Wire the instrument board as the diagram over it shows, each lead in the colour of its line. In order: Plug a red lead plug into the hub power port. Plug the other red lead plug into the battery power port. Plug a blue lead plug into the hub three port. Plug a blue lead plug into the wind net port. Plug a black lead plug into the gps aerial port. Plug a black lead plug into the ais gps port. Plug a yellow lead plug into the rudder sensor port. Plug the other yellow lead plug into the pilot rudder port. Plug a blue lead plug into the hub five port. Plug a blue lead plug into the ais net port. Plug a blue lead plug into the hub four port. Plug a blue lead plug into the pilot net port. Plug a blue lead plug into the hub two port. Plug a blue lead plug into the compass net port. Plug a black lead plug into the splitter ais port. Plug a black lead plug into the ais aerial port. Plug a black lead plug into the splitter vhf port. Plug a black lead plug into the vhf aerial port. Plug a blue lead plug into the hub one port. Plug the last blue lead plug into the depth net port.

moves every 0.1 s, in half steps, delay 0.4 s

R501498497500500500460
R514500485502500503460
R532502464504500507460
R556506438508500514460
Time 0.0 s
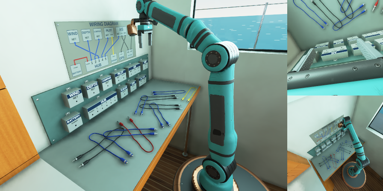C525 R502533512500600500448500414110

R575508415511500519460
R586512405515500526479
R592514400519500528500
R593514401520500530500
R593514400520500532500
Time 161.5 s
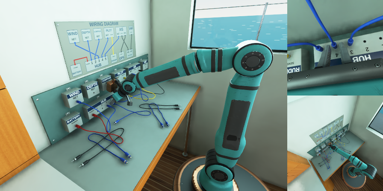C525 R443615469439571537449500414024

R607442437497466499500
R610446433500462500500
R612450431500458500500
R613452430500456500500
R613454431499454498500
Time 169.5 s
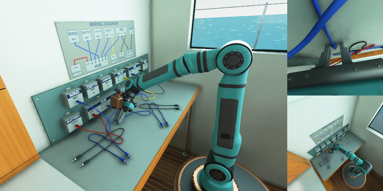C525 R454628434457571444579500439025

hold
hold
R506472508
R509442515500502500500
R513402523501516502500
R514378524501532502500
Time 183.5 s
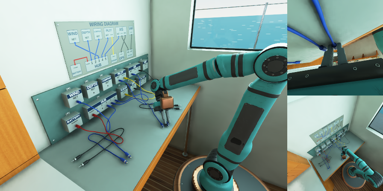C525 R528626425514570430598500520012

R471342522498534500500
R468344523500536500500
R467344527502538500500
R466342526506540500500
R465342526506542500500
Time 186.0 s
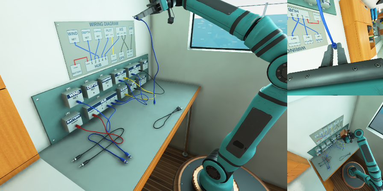C525 R492492443414540468535500406012

R453648482500546478500
R448650495499544478500
R444650504499542478500
R441648512498540478500
R442646516496540478500
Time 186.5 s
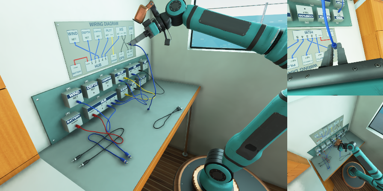C525 R484518433414550498502500400012

R442646517494538481500
R443646518493536481500
R443644519496534487500
R443644518497530493500
R443644519498524496500
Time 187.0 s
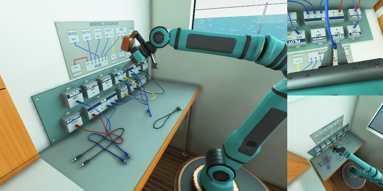C525 R473548434425563521473500404012

R443642520500516500500
R438638525
R433636527
R425628535
R418620542
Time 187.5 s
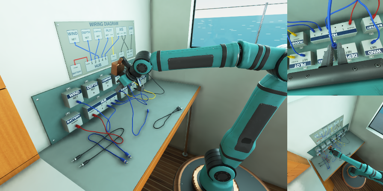C525 R459581438438570535451500413012

R421596543
R434570537
R457540526
hold
hold
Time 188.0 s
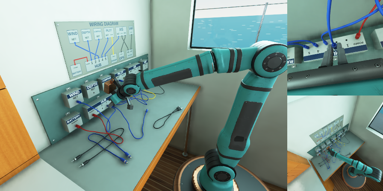C525 R445608445439570537449500414012

hold
hold
hold
R498496501
R496496505
R491494508
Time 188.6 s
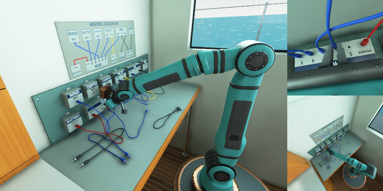C525 R437615449439570537449500414012

R489496509
R489496509
R488498507
R488498507
R488498507
R485500509
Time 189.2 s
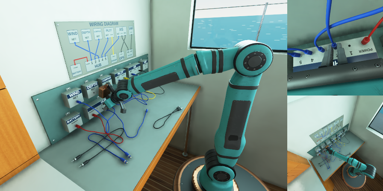C525 R436615450439570537449500414012

R483500510
R481500511
R479502512
R481502511
R502498499501500502500
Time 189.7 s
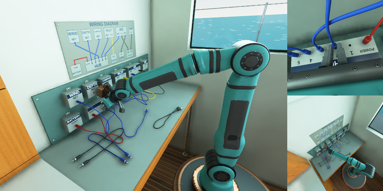C525 R434615451439571537449500414012

hold
hold
hold
hold
hold
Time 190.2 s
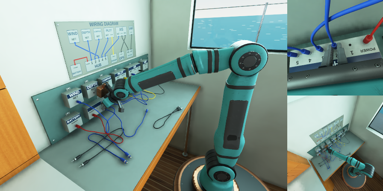C525 R433615452440571536449500414012

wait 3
R501498502500500500512
hold
hold
R502496499
R512486493
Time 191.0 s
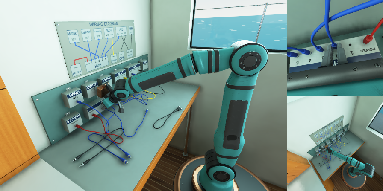C525 R433615452439570537449500414015

R529466483499500503500
R551446469499502503500
R574428456499506503500
R592424447500514500500
R602426440500522500500
R608434436500530500500
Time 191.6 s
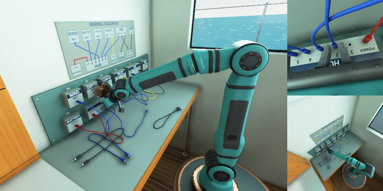C525 R434614451439570537449500414024

R612442433500534500500
R615448434499538498500
R617452432500542497500
R619454432500544497500
R618454431500546500500
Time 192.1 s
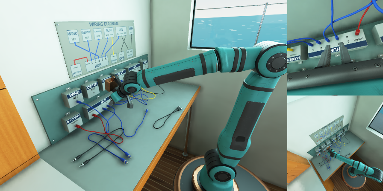C525 R451600441442570542440499420024

R618454430500546500500
R619454430498546499500
R620454428499546497500
R620454428499544497500
R621456428499542497500
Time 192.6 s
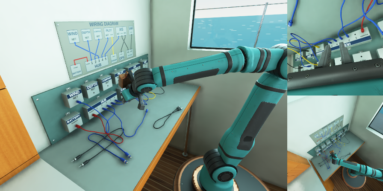C525 R474590427457570557420500439024

R620456427499540497500
R612458432498534499500
R597464441499528498500
R570472458499518498500
R542484474
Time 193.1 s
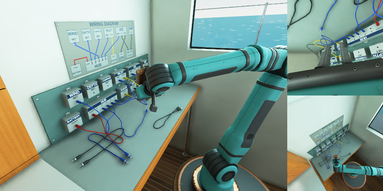C525 R495582415474570566407499464024

hold
R505498495500502498500
hold
hold
hold
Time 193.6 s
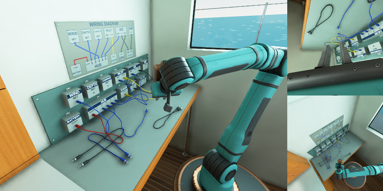C525 R516575403488571570401499483024

hold
R492504523500504500500
R484510550500508500500
R473516583500514500500
R465520602500518500500
R462524614500522502500
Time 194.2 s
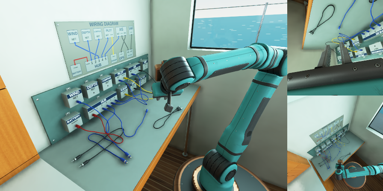C525 R516575402489571570401500484024

R460528619500526502500
R460534618502526502500
R460542615502528500500
R463554610502526500500
R467566606502526500500
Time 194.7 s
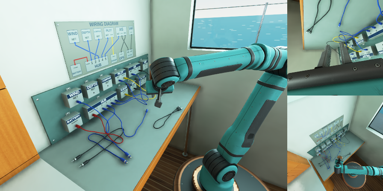C525 R511578417495571570400500493024

R468578597502524500500
R472584588502522500500
R478578568500516500500
R485564550500510502500
R492540528
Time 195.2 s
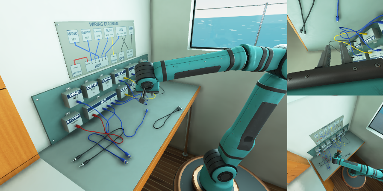C525 R503587440508571570401500512024

hold
hold
hold
R502498500
hold
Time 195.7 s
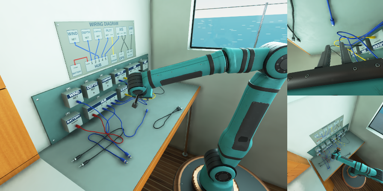C525 R498602454516571569403500523024

R503508503
R505528511
R507554523501500498500
R509576531501502498500
R511590537
R510596535
R511590528
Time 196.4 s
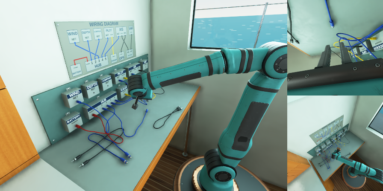C525 R498605455516571569403500523024

R509574518
R504552509
R503526503
hold
hold
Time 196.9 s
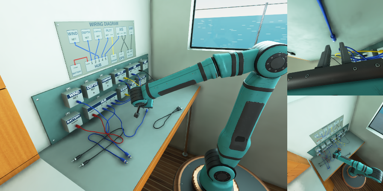C525 R500621462517570569403501524024

R502500500498500500476
hold
hold
hold
hold
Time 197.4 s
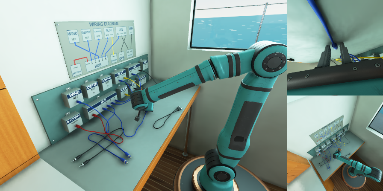C525 R500628463517570569403500524024

hold
R498472500500500500500
R494440499500496500500
R486400501500480500500
R484374500500462500500
R482362500500444502500
R480358501500434502500
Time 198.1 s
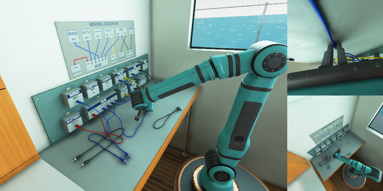C525 R500627463517571569403500523012

R474366500502428502500
R462374499502428502500
R446390496502426502500
R428406492502426502500
R407430488501426503500
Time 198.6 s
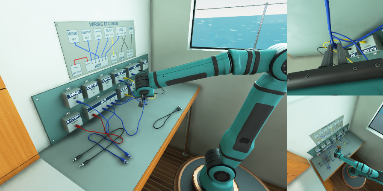C525 R496605463499571570400501498012

R390454486501426503500
R374478487499428502500
R362496490499430502500
R358508503499442501500
R359512516500454503500
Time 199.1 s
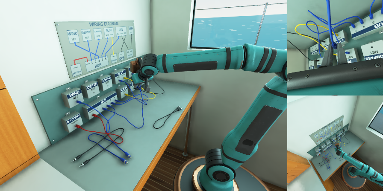C525 R483583462462571560416501446012

R384512527501472502500
R413512529
R450508522
hold
hold
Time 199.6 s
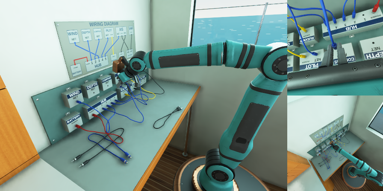C525 R456582462441571539445500416012

R500498500
hold
hold
hold
hold
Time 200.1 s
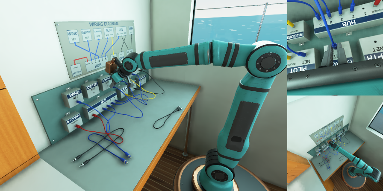C525 R447584466439570537449501414012

hold
hold
hold
R498498501498500501500
R494498501
R489498504
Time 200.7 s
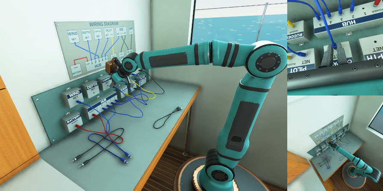C525 R447584466439570537448501414012

R488496507
R488496507
R489496509
R488498507
R488498507
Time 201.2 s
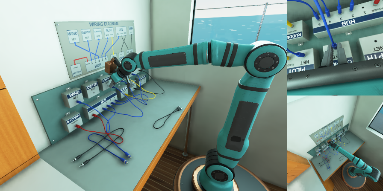C525 R446584466439570536448500414012

R485500509
R483502510
R481502511
R502498499500500500500
R505498497501500502500
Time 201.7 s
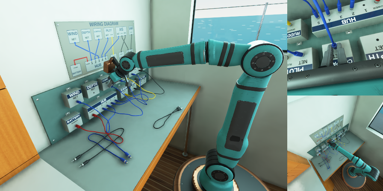C525 R444584467440571536448500414012

hold
hold
hold
hold
R507496496
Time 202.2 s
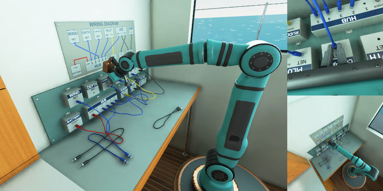C525 R443584468440571536448500414012

hold
hold
R505496497
R503496498499498498512
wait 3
R503496498
R519480489
R541460476
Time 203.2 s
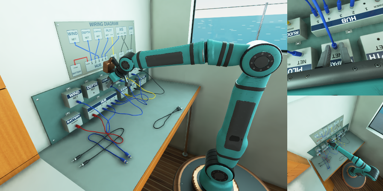C525 R443583468439571536449500414024

R571442463501504502500
R593436457500510500500
R612444457500518500500
R622456458500526500500
R630474461500532500500
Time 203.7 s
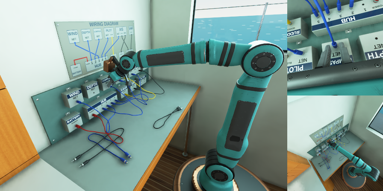C525 R445581466439571536449500414024

R634486462500536500500
R637496465500540500500
R639502465500542500500
R639506466500546497500
R640506467500546497500
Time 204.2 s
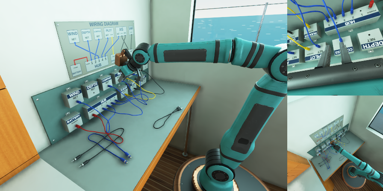C525 R466572458444571543439500421024

R639506466500546497500
R639506467500546500500
R642506466500546500500
R641506467500544500500
R639508465499540497500
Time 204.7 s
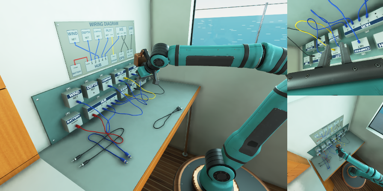C525 R494572451459571557419500442024

R635506467499536497500
R621506470499530497500
R598504475499524498500
R563504484
hold
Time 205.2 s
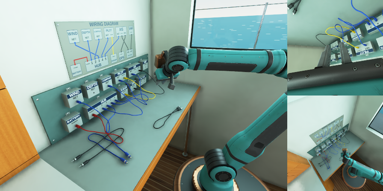C525 R522573445477570567405499469024

hold
R500500498
hold
R500498498500500500500
R503508507500506500500
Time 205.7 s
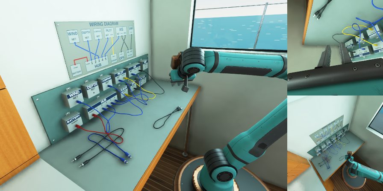C525 R540574440488571570401500484024

R508528524500518500500
R514550541500534500500
R517568553502548500500
R519576556502556500500
R519578554502562500500
R517578551500564498500
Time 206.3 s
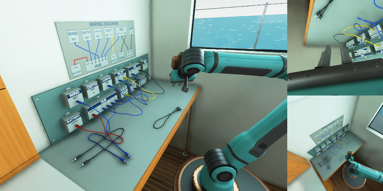C525 R541575441489571570401500485024

R517580548500564498500
R517586545500564498500
R517594543500562500500
R515590539500554500500
R513578532502538499500
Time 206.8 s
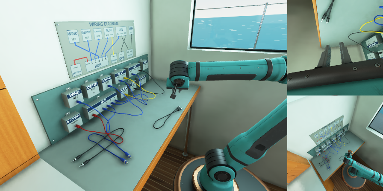C525 R544590452516571569403499523024

R510556522502522499500
R506530511
hold
hold
hold
